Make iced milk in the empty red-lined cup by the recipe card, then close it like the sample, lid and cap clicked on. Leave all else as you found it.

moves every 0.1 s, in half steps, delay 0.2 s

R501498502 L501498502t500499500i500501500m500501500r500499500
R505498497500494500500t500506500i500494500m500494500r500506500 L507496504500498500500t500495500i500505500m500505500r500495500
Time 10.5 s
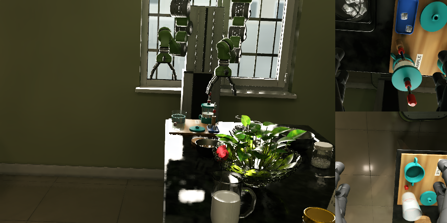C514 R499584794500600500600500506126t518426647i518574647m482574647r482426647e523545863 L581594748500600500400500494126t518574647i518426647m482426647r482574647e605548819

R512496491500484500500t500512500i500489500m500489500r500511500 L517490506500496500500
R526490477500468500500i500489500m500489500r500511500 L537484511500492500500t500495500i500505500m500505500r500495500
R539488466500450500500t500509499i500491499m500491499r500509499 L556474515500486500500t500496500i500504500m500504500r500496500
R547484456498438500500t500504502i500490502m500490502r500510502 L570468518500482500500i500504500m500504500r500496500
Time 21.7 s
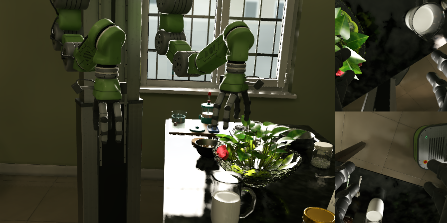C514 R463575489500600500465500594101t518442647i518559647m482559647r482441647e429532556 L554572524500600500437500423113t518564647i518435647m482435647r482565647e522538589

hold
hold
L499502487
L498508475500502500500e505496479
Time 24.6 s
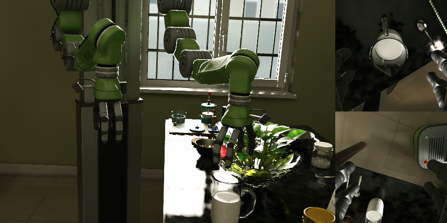C514 R463575489500600500465500594101t518442647i518559647m482559647r482441647e429532556 L552591493500600500438500422113t518564647i518435647m482435647r482565647e526536566

L494562509500490500500
L497562503
L500560502
L500554502
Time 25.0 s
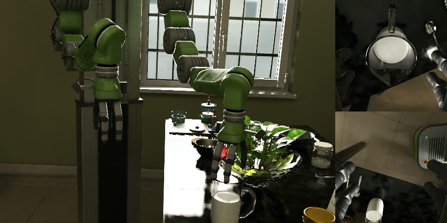C514 R463575489500600500465500594101t518442647i518559647m482559647r482441647e429532556 L551606496500600501449500414113t518564647i518435647m482435647r482565647e525541569

L499544504
L499534504
L499524504
L500514502
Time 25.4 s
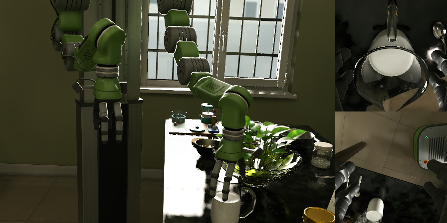C514 R463575489500600500465500594101t518442647i518559647m482559647r482441647e429532556 L551616496500600501449501414113t518564647i518435647m482435647r482565647e525542568

hold
hold
hold
Lt500496500i500502500m500502500r500498500
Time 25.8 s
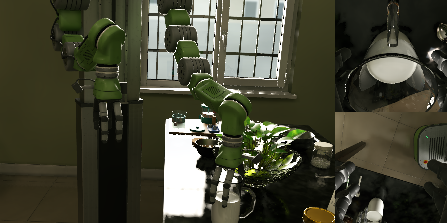C514 R463575489500600500465500594101t518442647i518559647m482559647r482441647e429532556 L551620496500600500449500414113t518564647i518435647m482435647r482565647e526542568

Lt500491500i500507500m500507500r500493500
Lt500488500i500511500m500511500r500489500
Li500511500m500511500r500489500
Lt500494500i500511500m500511500r500489500
Li500511500m500511500r500489500
Lt500496500i500511500m500511500r500489500
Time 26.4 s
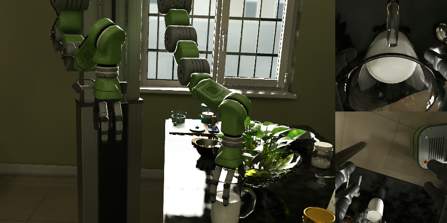C514 R463575489500600500465500594101t518442647i518559647m482559647r482441647e429532556 L551620496500600500449500414092t518553647i518445647m482445647r482555647e526542568

Lt500494500i500511500m500511500r500489500
Lt500492500i500511500m500511500r500489500
Lt500492500i500499500m500499500r500501500
Lt500492500
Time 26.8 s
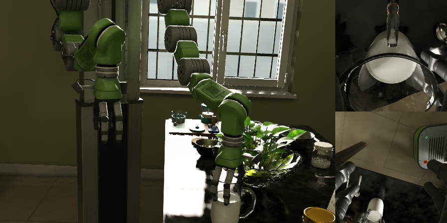C514 R463575489500600500465500594101t518442647i518559647m482559647r482441647e429532556 L551620496500600500449500414074t518547647i518457647m482457647r482544647e526542568

Lt500498500i500509499m500509499r500491499
Lt500487498i500529494m500529494r500472495
Lt500475494i500544486m500545486r500458488
Lt500472493i500546484m500546484r500455486
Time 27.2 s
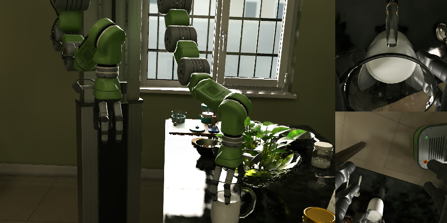C514 R463575489500600500465500594101t518442647i518559647m482559647r482441647e429532556 L551620496500600500449500414070t518543647i518458647m482457647r482543647e526542568

L498492501i500544486m500545486
L498482500m500544486r500455486
L498464500
L500444498
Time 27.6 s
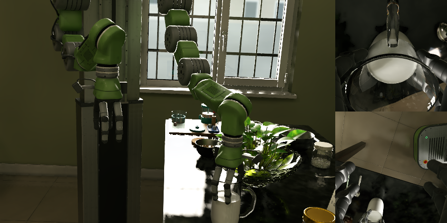C514 R463575489500600500465500594101t518442647i518559647m482559647r482441647e429532556 L550620497499600501449500414065t519542646i518461646m482460646r482543646e525542568

L500426502
L499404504
L501394504
L505392503
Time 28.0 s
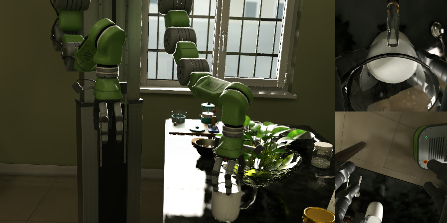C514 R463575489500600500465500594101t518442647i518559647m482559647r482441647e429532556 L550611496500600500449500414065t519542646i518461646m482460646r482543646e525542569

L515390506500502500500
L524390510
L531394515500502500500
L537394519500504500500
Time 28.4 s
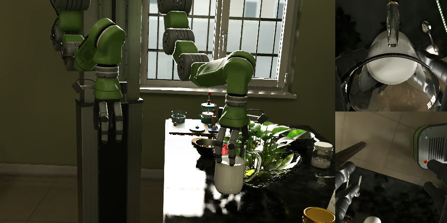C514 R463575489500600500465500594101t518442647i518559647m482559647r482441647e429532556 L553586497500600499448499415065t519542646i518461646m482460646r482543646e527535569

L539394519500504498500
L539394519502504499500e522424493
L537400519502504500500e521412497
L533408518500504500500e518410502
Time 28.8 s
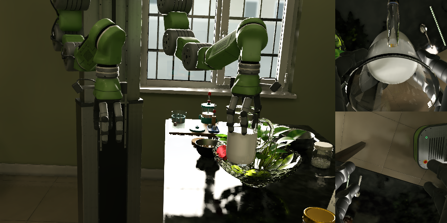C514 R463575489500600500465500594101t518442647i518559647m482559647r482441647e429532556 L560567500500600499446499416065t519542646i518461646m482460646r482543646e530527569

L524432514e512430503
L514454509e508450500
L506474508e504474499
L501486504e503490497
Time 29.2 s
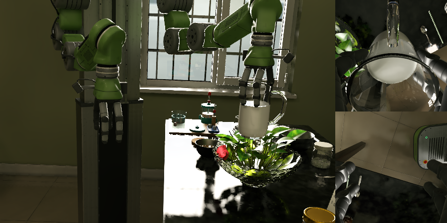C514 R463575489500600500465500594101t518442647i518559647m482559647r482441647e429531556 L567550503500600499444499417065t519542646i518461646m482460646r482543646e533510569

Le501496496
hold
hold
B496503505
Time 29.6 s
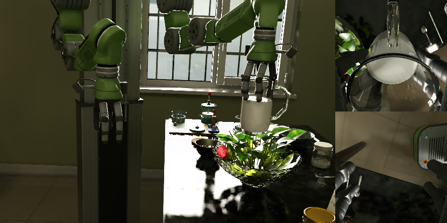C514 R463575489500600500465500594101t518442647i518559647m482559647r482441647e429531556 L568547504500600500444500417065t519542646i518461646m482460646r482543646e533507570

B490507514
B484513524
Li501543486m501543486r501454486 B477517532
Li501543486m501543486r501454486 B470522541
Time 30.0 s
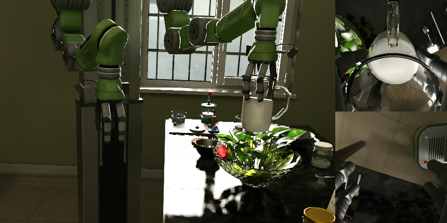C514 R467575491500600500462500593101t518442647i518559647m482559647r482441647e432531560 L571548509500600500446500416065t519542646i518461646m482460646r482543646e536507578

Li501543486m501543486r501455486 B464526550
Li501543486m501543486r501455486 B459530557
Li501543486m501543486r501455486 B455532563
Li501543486m501543486r501455486 B451534568
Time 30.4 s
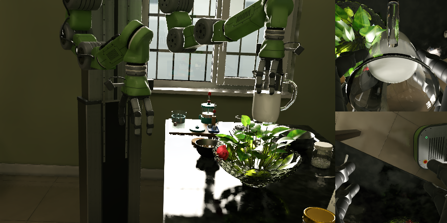C514 R487575512500600500450500587101t518442647i518559647m482559647r482441647e444531577 L588547544500600500458500409065t519542646i518461646m482460646r482543646e544507609

Li502543486m502543486r502455486 B447536573
Li502543486m502543486r502455486 B445538576
Li502543486m502543486r502455486 B443539579
Li502543486m502543486r502455486 B442539580
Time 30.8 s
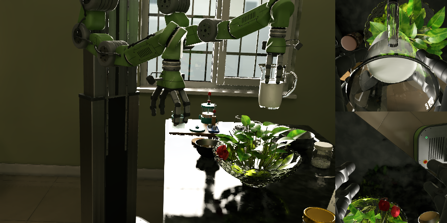C514 R512575548500600500433500574101t518442647i518559647m482559647r482441647e456531603 L604548600500600500478500402065t519542646i518461646m482460646r482543646e546507656

Li502543486m502543486r502455486 B443539579
Li502543486m502543486r502455486 B444538577
Li502543486m502544486r502455486 B446537574
Li502543486m502544486r502455486 B449535570
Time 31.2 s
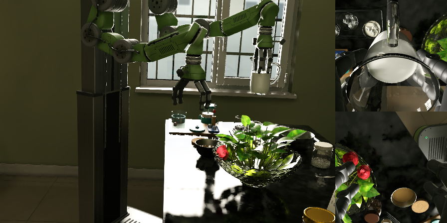C514 R528575590500600499419500558101t518442647i518559647m482559647r482441647e462531626 L607548660500600500500500400065t519542646i518461646m482460646r482543646e541507695

Li502543486m502543486r502455486 B453533566
Li502543486m502543486r502455486 B458530559
Li502543486m502543486r502455486 B463526552
Li502543486m502544486r502455486 B468523544
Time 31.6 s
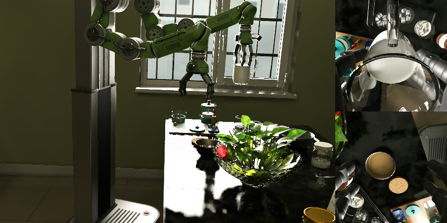C514 R535574634500600499408500539101t518442647i518559647m482559647r482441647e463531655 L597547719500600500521500402065t519542646i518461646m482460646r482543646e525507739

Li502543486m502544486r502455486 B475519536
Li502543486m502544486r502455486 B481514527
Li502543486m502543486r502455486 B488509518
Li502543486m502543486r502455486 B495505508
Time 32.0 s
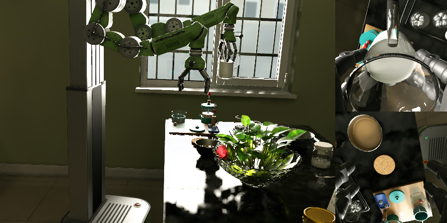C514 R534574665500600499403500525101t518442647i518559647m482559647r482441647e460531675 L582547759500600500536499407065t519542646i518461646m482460646r482543646e508507769

Li502543486m502544486r502455486 B501507505
Lt498472494i502543486m502544486r502455486 B504518512
Li502543486m502543486r502455486 B507532522
Li502543486m502543486r502454486 B508542530
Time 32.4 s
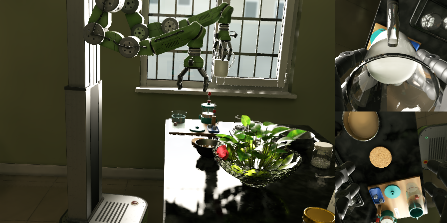C514 R535575670500600500402500522101t518442647i518559647m482559647r482441647e462531681 L580547765500600500539500408065t519542646i518461646m482460646r482543646e507507776

Li502543486m502543486r502455486 B509547533
Li502543486m502544486r502455486 B508546532
Li502543486m502544486r502455486 B507538526
Li503543486m503544486r503455486 B504525517
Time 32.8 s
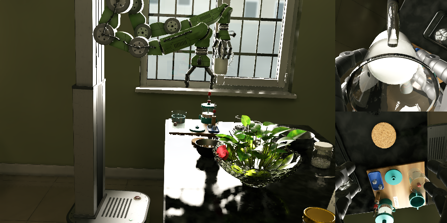C514 R545575695500600500401500514101t518442647i518559647m482559647r482441647e470531698 L583548793500600500546500411065t519542646i518461646m482460646r482543646e508508796

Li503543486m503544486r503455486
Li503543486m503544486r503455486
Li503543486m503544486r503455486
Li503543486m503544486r503455486
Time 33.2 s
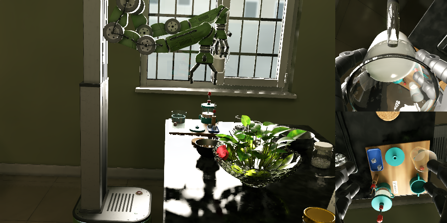C514 R551574716500600499400500509101t518442647i518559647m482559647r482441647e474531712 L582548817500600499551499414065t519542646i518461646m482460646r482543646e507507811

Li503543486m503544486r503455486
Li503543486m503544486r503455486
Li503543486m503544486r503455486
Li503543486m503544486r503455486
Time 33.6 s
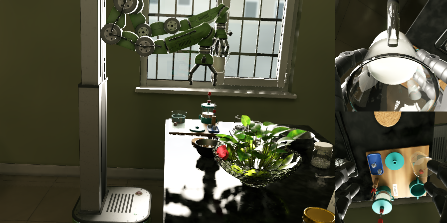C514 R550575711500600500400500509101t518442647i518559647m482559647r482441647e475531711 L582547811500600500550500414065t519542646i518461646m482460646r482543646e508507811

Li503543486m503544486r503455486
Li503543486m503544486r503455486
R497500493t500503500i500498500m500498500r500502500 Li503543486m503544486r503455486
R503508503t500508500i500492500m500492500r500508500 Li503543486m503544486r503455486
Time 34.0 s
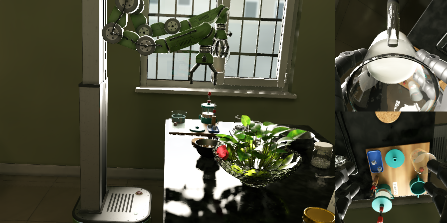C514 R550575714500600499400500509101t518442647i518559647m482559647r482441647e475531711 L582548814500600500550500414065t519542646i518461646m482460646r482543646e508507811

R509524512500498500500t500511500i500489500m500489500r500511500 Li503543486m503544486r503455486
R519552523500496500500t500509500i500489500m500489500r500511500 Li503543486m503544486r503455486
R528576529500496500500t500506500i500489500m500489500r500511500 Li503543486m503544486r503455486
R534590530500496498500t500504500i500495500m500495500r500505500 Li503543486m503544486r503455486
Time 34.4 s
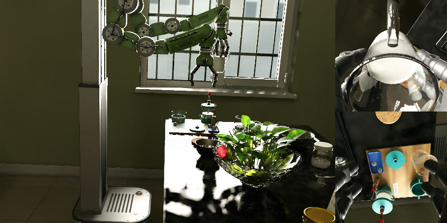C514 R551577713500600500400500509088t518448647i518552647m482552647r482448647e476533711 L582547812500600500550500414065t519542646i518461646m482460646r482543646e508507811

R537596533500494498500t500504500i500495500m500495500r500505500 Li503543486m503544486r503455486
R537598533500494498500t500506500i500496500m500496500r500504500 Li503543486m503544486r503455486
R535598533501494496500t500502500i500488499m500488499r500512499 Li503543486m503544486r503455486
R534594530501496496500t500499500i500498500m500498500r500502500 Li503543486m503544486r503455486
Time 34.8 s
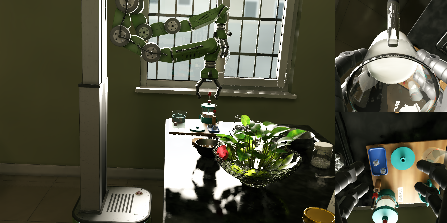C514 R559596721499600500400499505072t518455647i518544647m482544647r482456647e483540714 L582547813500600500550500414065t519542646i518461646m482460646r482543646e508507811

R532584530503496497500t500501500i500499500m500499500r500501500 Li503543486m503544486r503455486
R523562524i500504500m500504500r500496500 Li503543486m503544486r503455486
R513538513500498498500 Li503543486m503544486r503455486
R503516505 Li503543486m503544486r503455486
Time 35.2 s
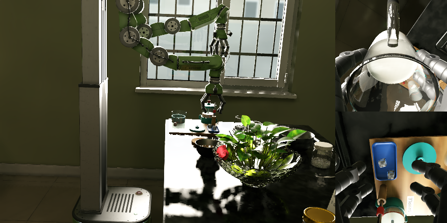C514 R568619728499600500400499501065t518458647i518538647m482538647r482462647e493544717 L582547813500600500550500414065t519542646i518461646m482460646r482543646e508507811

R498502501 L494492499i503543486m503544486r503455486
Li503543486m503544486r503455486
Li503543486m503544486r503455486
Li503543486m503544486r503455486
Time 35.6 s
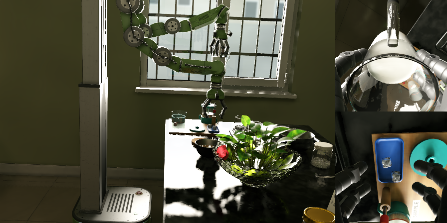C514 R570623730500600500400500500065t518459647i518540646m482540646r482460646e494544718 L582547813500600500550500414065t519542646i518461646m482460646r482543646e507507811

Li503543486m503544486r503455486
R499500498 Li503543486m503544486r503455486
R499502498 Li503543486m503544486r503455486
R496502499 Li503543486m503544486r503455486
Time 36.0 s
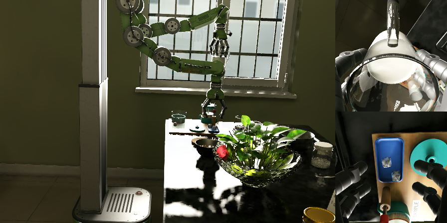C514 R570623730500600500400500500065t518459647i518540646m482540646r482460646e494544718 L582547813500600500550500414065t519542646i518461646m482460646r482543646e508507811

Li503543486m503544486r503455486
Li503543486m503544486r503455486
Li503543486m503544486r503455486
R498500500 Li503543486m503544486r503455486
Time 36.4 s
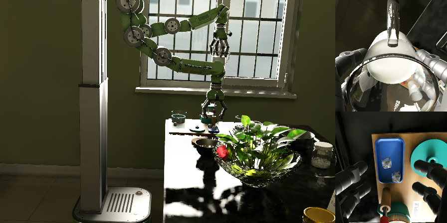C514 R570623730500600500400500500065t518459647i518540646m482540646r482460646e494544718 L582547813500600500550500414065t519542646i518461646m482460646r482543646e508507811

R499508498 Li503543486m503544486r503455486
R499518498 Li503543486m503544486r503455486
R497534495500500498500 Li503543486m503544486r503455486
R497546497 Li503543486m503544486r503455486
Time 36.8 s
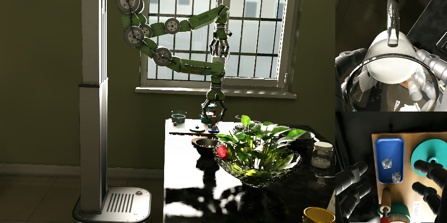C514 R570625729500600500400500500065t518459647i518540646m482540646r482460646e495544718 L582547813500600500550500414065t519542646i518461646m482460646r482543646e508507811

R497550497 Li503543486m503544486r503455486
R497546497 Li503543486m503544486r503455486
R497538497 Li503543486m503544486r503455486
R498526500 Li503543486m503544486r503455486
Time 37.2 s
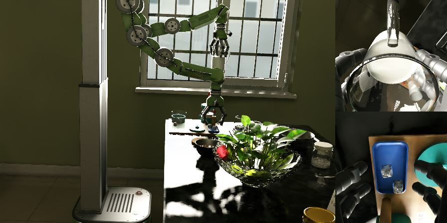C514 R570634729500600500400500500065t518459647i518540646m482540646r482460646e497545718 L582547813500600500550500414065t519542646i518461646m482460646r482543646e508507811

R496514499 Li503543486m503544486r503455486
R496506499 Li503543486m503544486r503455486
Li503543486m503544486r503455486
Li503543486m503544486r503455486
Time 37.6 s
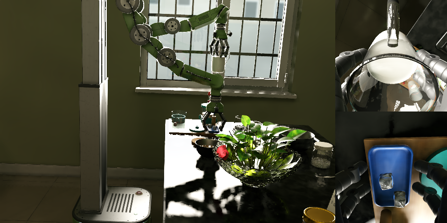C514 R570641729500600500400500500065t518459647i518540646m482540646r482460646e500545718 L582547813500600500550500414065t519542646i518461646m482460646r482543646e508507811

Li503543486m503544486r503455486
Li503543486m503544486r503455486
Li503543486m503544486r503455486
Li503543486m503544486r503455486
